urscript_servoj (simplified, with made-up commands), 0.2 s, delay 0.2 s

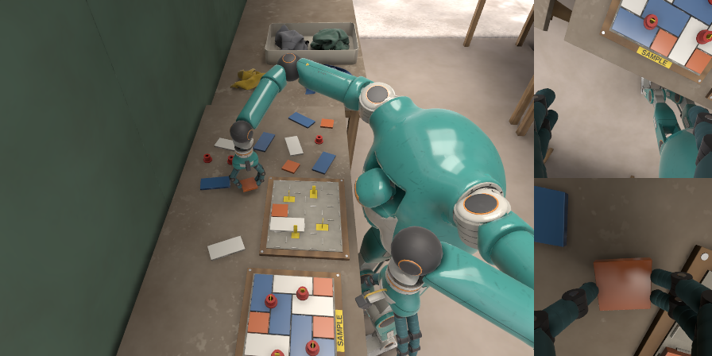R joints 84 78 -83 104 93 -73 -137, 452 -320 45, 0 1 -100, -100 -2 0, 50, tips 0 -33 145, 12 34 146, -12 34 146. L joints 83 101 -43 121 -62 105 -43, 322 346 285, 0 0 -100, 0 -100 0, 126, tips 0 75 145, 12 -74 147, -12 -74 147. Torso joints 476. Base. Camera 598 570 995, -16 -67 -72, -96 29 -5
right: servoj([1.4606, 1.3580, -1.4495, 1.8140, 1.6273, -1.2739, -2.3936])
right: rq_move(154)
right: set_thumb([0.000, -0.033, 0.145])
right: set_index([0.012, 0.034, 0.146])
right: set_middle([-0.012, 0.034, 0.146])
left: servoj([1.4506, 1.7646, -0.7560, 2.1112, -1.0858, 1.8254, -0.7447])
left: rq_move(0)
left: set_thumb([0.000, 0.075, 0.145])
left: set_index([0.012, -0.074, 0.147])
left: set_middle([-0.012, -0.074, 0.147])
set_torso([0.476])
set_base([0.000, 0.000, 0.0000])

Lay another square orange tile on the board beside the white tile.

right: servoj([1.5894, 1.2059, -1.4591, 1.9085, 1.6276, -1.3484, -1.9821])
right: rq_move(183)
right: set_thumb([0.000, -0.024, 0.144])
right: set_index([0.012, 0.028, 0.145])
right: set_middle([-0.012, 0.027, 0.145])
left: servoj([1.4551, 1.7700, -0.7516, 2.1130, -1.0815, 1.8269, -0.7447])
set_torso([0.474])
